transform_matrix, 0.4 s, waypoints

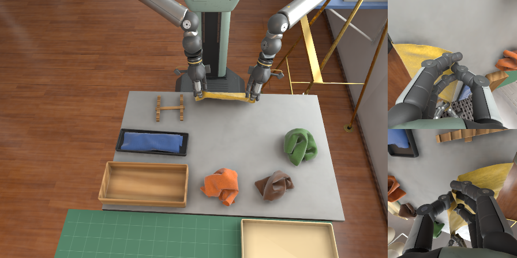R 623 -38 891, 34 13 -93, -94 0 -35, 0, tips 0 -2 144, 23 6 144, 0 13 148, -23 -4 144. L 630 190 891, 35 -20 -91, 93 0 36, 0, tips 0 5 145, 23 8 143, 0 -10 149, -23 7 144. Base. Camera 1435 9 1870, -54 -6 -84, -5 100 -4
right matrix: 0.045 -0.938 0.342 0.623 -0.991 0.002 0.134 -0.038 -0.127 -0.345 -0.930 0.891; gripper: 0.000; thumb: 0.000 -0.002 0.144; index: 0.023 0.006 0.144; middle: 0.000 0.013 0.148; ring: -0.023 -0.004 0.144
left matrix: 0.076 0.933 0.352 0.630 0.979 -0.004 -0.202 0.190 -0.187 0.360 -0.914 0.891; gripper: 0.000; thumb: 0.000 0.005 0.145; index: 0.023 0.008 0.143; middle: 0.000 -0.010 0.149; ring: -0.023 0.007 0.144
base: 0.000 0.000 0.000

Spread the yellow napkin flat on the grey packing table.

right matrix: 0.050 -0.923 0.381 0.670 -0.991 0.001 0.133 -0.038 -0.123 -0.384 -0.915 0.882; thumb: 0.000 0.011 0.136; index: 0.023 0.006 0.143; middle: 0.000 0.000 0.143; ring: -0.023 -0.006 0.143
left matrix: 0.078 0.917 0.392 0.677 0.983 -0.005 -0.184 0.190 -0.167 0.399 -0.902 0.881; thumb: 0.000 -0.010 0.136; index: 0.023 0.009 0.142; middle: 0.000 0.007 0.142; ring: -0.023 0.009 0.142
